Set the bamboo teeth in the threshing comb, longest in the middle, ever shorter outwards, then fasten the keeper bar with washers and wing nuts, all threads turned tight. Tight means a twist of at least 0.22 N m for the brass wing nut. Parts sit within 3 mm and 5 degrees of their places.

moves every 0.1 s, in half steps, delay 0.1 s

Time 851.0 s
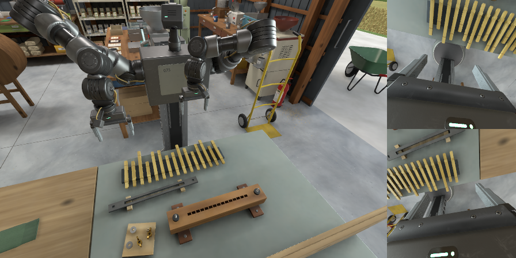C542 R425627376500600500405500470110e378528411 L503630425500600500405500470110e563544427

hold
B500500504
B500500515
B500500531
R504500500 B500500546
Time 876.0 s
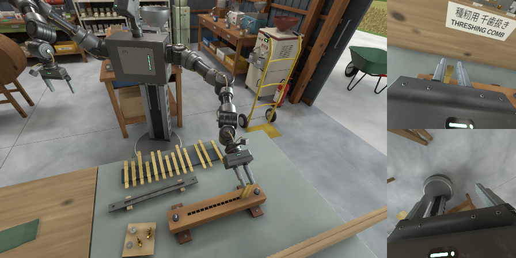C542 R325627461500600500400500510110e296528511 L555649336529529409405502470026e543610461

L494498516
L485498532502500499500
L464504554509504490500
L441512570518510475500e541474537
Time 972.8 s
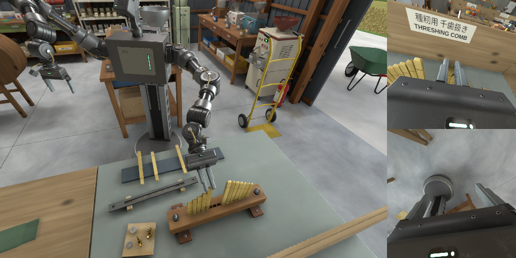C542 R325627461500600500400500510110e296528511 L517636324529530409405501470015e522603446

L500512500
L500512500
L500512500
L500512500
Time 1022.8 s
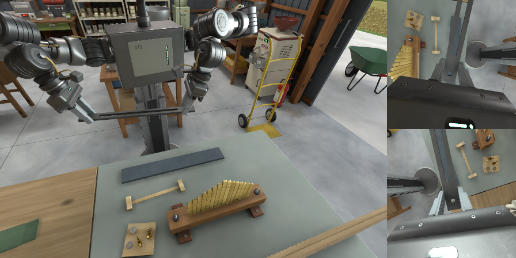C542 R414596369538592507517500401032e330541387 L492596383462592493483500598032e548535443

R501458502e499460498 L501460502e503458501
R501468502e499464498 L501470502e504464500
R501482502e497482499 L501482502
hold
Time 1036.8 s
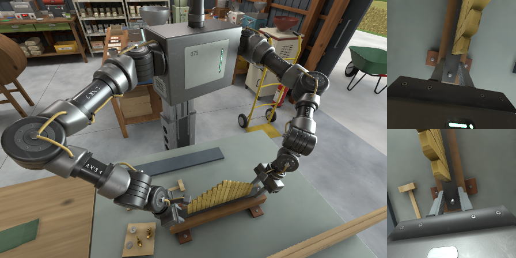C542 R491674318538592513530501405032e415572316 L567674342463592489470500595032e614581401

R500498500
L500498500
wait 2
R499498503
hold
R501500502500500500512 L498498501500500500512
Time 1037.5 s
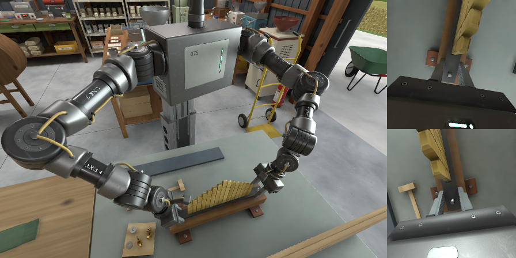C542 R491674318538592513530501405032e416572316 L567674342463592489470500595032e614582402

hold
hold
L500500500
hold
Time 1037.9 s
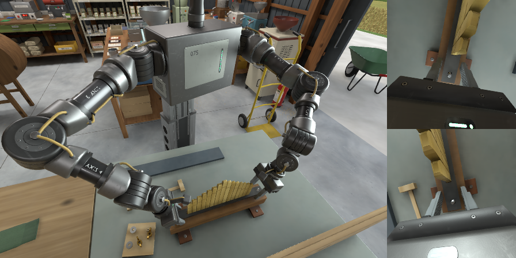C542 R491674318538592513530501405044e416572316 L566674342463592488470500595044e614582402

hold
R498498501 L501496502
R498496501 L501486502
R500490500 L505470502
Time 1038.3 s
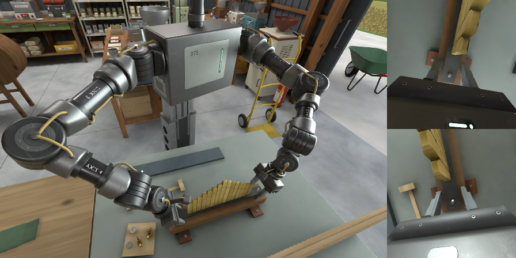C542 R491674318538592513530501405044e416572316 L566673342463592489470500595044e614582402

R501480502 L516450508
R496474500498500501492 L536440519501498497500
R484472498499500503500 L561442533504496494500
R470478495 L581450544507492491500
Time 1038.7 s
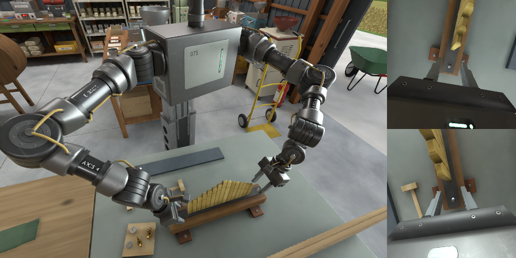C542 R490670318538592512530500405044e414571317 L571664344464593489469500595044e618576404

R458488494498502505500 L590456549509488485500
R449500491498504510500 L593458550510486483500e543446536
R442504490495510515500 L593458550511486480500
R427510487495518519500 L594460549511484480500
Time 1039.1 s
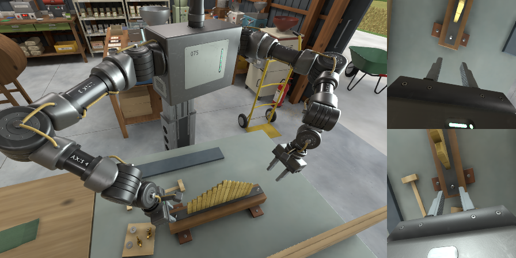C542 R482668316533594510528501404036e409568319 L589655354474596491461498592044e628567412

R404516482494530528500 L594460549510484478500
R382526478493534535500e478496514 L595460551510484478500
R373538477493526540500e482502510 L593458550510484478500
R379546479496516536500e492518508 L589460547509484481500
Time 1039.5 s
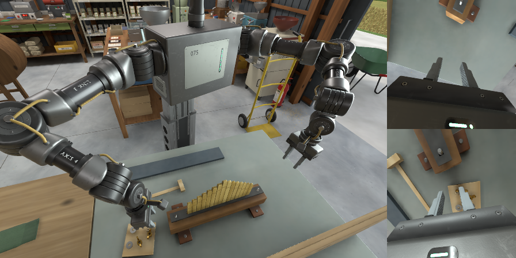C542 R462672313516599502510500400036e403567322 L607647364489599496451498587044e634557419

R404546484498508527500e492520508 L581464542506488484500e516454532
R437540489 L566470533504492488500e512450528
R470532495 L544480523e505466517
R491522499499500503500 L526488515501498497500
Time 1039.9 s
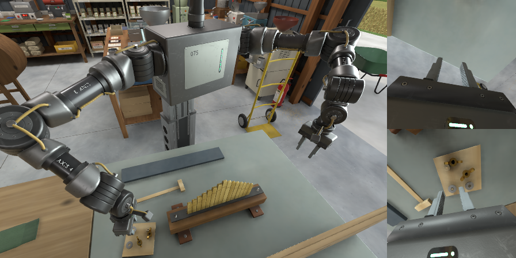C542 R445681310501600500504500400036e401570324 L622640371499600499444500583044e638548426

R500512500 L512496508
hold
hold
hold
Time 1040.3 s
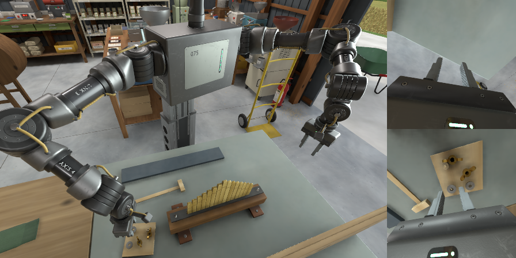C542 R445683309500600500504500400036e402572323 L625639373500600499444500583044e639546428

hold
hold
R502510499
R502518499
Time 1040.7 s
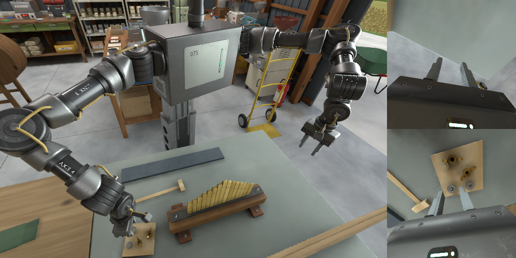C542 R445683310500600500504500400036e402572323 L624639373500600499444500583044e639546427

R500524500
R500520500
R498514501
R500508500499498498483
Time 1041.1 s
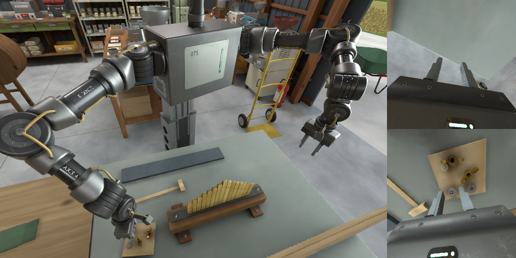C542 R445687309500600500504500400036e403574323 L624639373500600499444500583044e639546427

hold
R501500502502500499500
hold
R500498500
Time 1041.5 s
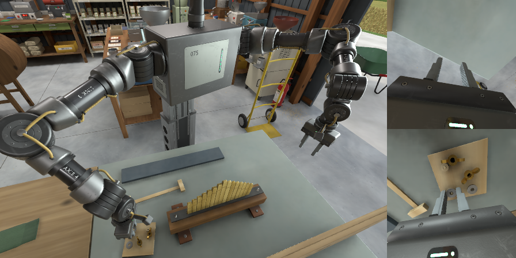C542 R445688310500600500505500400023e403574323 L624639373500600499444500583044e639546427

R500486500
R503472503
R528456521
R556448541
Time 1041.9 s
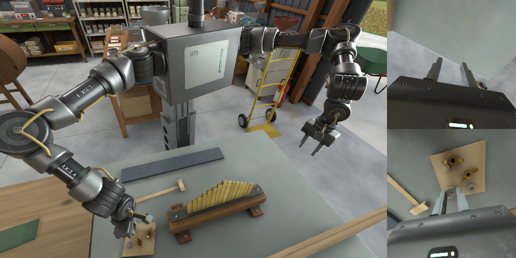C542 R445684310501600500505500400023e403573323 L624639373500600499444500583044e639546427

R588448561499500498500e541484474
R604454572
R614458576499500498500
R618462574498500496500
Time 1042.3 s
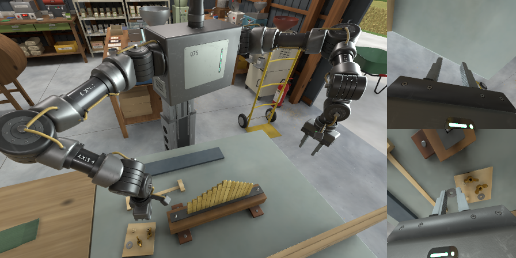C542 R463675322501600500505500400023e409570319 L624639373500600499444500583044e639546427

R619466572e627500458
R618468570500500496500e639494464
R622470568e653492471
R625470565e660490483
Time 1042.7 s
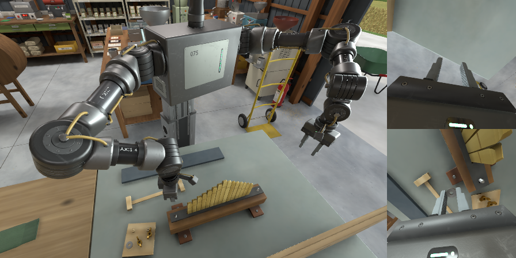C542 R486668336504600499505499400023e433570311 L624639373500600499444500583044e639546427

R628470562499500498500e663488495
R625472556e658482510
R628472553
R629474548503500501500
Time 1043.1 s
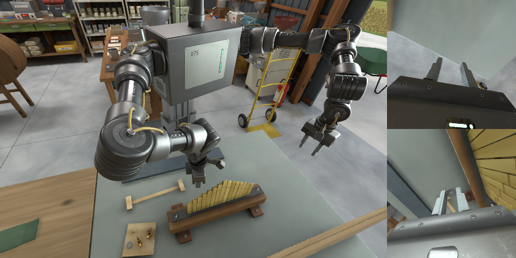C542 R511662348505600498505498400023e465568309 L624639373500600499444500583044e639546427

R633476544
R634478535501500502500
R636480525499500503500
R636484515502502504500e609484558
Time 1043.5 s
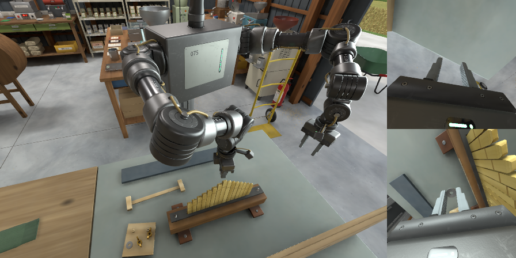C542 R537658356503600500505499400023e491565317 L624639373500600499444500583044e639546427

R637492495
R630504474501500502500
R610526447
R582544431
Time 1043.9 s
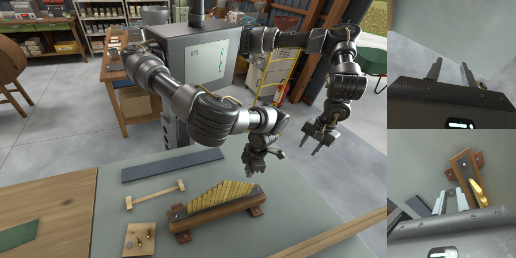C542 R561657355501600501504501400023e511563329 L624639373500600499444500583044e639546427

R546552439
R517546463498500501500
R499532483498500501500
R498518494
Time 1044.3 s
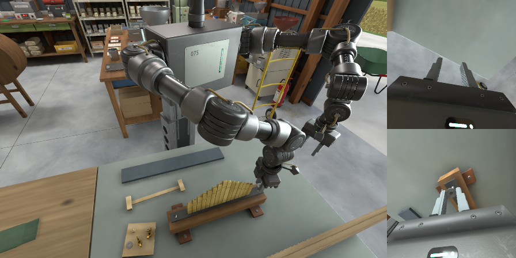C542 R572666344500600501504501400023e518569336 L624639372500600499444500583044e639546427

R497508499
hold
hold
hold
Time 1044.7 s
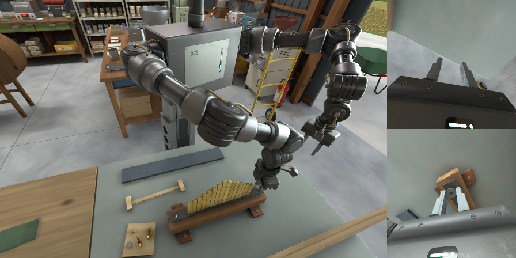C542 R572668344500600500504500400023e518571336 L624639373500600499444500583044e639546427

hold
R497500499
hold
hold
hold
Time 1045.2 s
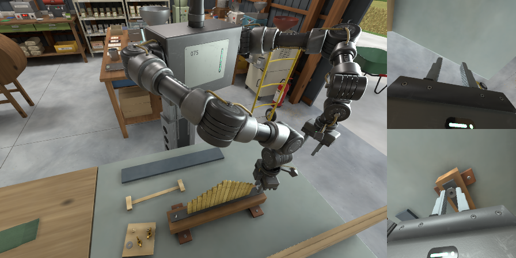C542 R572668344500600500504500400023e518571336 L624639373500600499444500583044e639546427

R500502500
R500506500
R500508500
R499510498
R499508498
